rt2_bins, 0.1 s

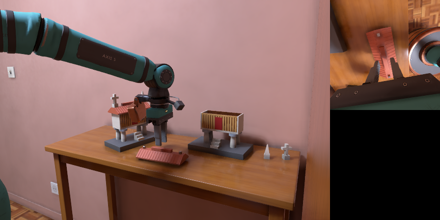R 494 264 70, 0 0 -100, -53 -85 0, 30. Camera 448 -567 349, 7 98 -20, 100 -8 -4

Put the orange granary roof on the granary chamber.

0 128 128 124 128 128 128 186
